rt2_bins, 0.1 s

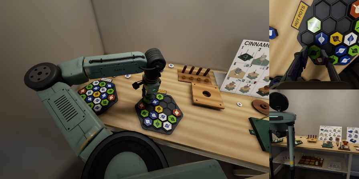R 538 -141 56, 1 0 -100, -99 -13 -1, 39. Base. Head -10 52. Camera 230 -13 541, 61 -11 -79, -17 -98 0

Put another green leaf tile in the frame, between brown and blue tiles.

0 128 128 124 127 129 129 190 128 128 128 128 128
